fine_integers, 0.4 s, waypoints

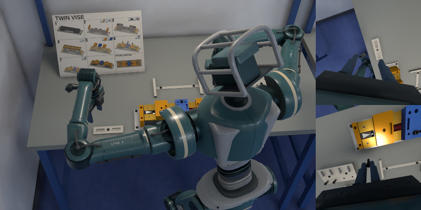R 350 -140 135, -1 -1 -100, 34 94 -1, 12. L 363 414 176, 0 0 -100, 66 -75 1, 61. Base. Camera -687 597 1409, 60 -26 -75, -41 -91 -1
35000,-13977,13537,-5335,-30913,145,1165,36306,41395,17574,29374,10993,43,6089,0,0,0

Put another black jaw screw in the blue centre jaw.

33316,-6803,13993,7249,-30545,38,22,36264,41367,17588,29387,10964,-32,6089,6,3,-2
